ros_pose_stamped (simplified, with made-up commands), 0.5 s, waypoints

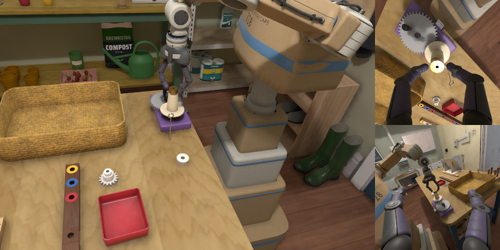R 324 -291 345, 38 92 -7, 86 -38 -33, 126, tips 0 -74 146, 0 74 147. L 385 60 153, 0 0 -100, -74 67 0, 37, tips 0 27 146, 0 -26 147. Base. Camera 570 816 637, -24 -74 -63, -97 24 8
right_pose: {position: {x: 0.3241, y: -0.2907, z: 0.3446}, orientation: {x: -0.668, y: -0.296, z: -0.495, w: 0.469}}
right_gripper: {position: 0.1261}
right_thumb: {thumb_x: 0.0000, thumb_y: -0.0744, thumb_z: 0.1461}
right_index: {index_x: 0.0000, index_y: 0.0736, index_z: 0.1467}
left_pose: {position: {x: 0.3851, y: 0.0602, z: 0.1529}, orientation: {x: -0.408, y: 0.913, z: 0.000, w: 0.002}}
left_gripper: {position: 0.0366}
left_thumb: {thumb_x: 0.0000, thumb_y: 0.0268, thumb_z: 0.1463}
left_index: {index_x: 0.0000, index_y: -0.0264, index_z: 0.1470}
base: {forward: 0.0000, left: 0.0000, turn_left: 0.000}

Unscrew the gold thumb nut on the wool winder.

right_pose: {position: {x: 0.3242, y: -0.2912, z: 0.3445}, orientation: {x: -0.668, y: -0.297, z: -0.496, w: 0.469}}
left_pose: {position: {x: 0.3851, y: 0.0605, z: 0.1531}, orientation: {x: 0.117, y: 0.993, z: 0.002, w: 0.001}}
left_gripper: {position: 0.0360}
left_thumb: {thumb_x: 0.0000, thumb_y: 0.0276, thumb_z: 0.1464}
left_index: {index_x: 0.0000, index_y: -0.0257, index_z: 0.1468}
base: {forward: 0.0005, left: 0.0006, turn_left: -0.001}
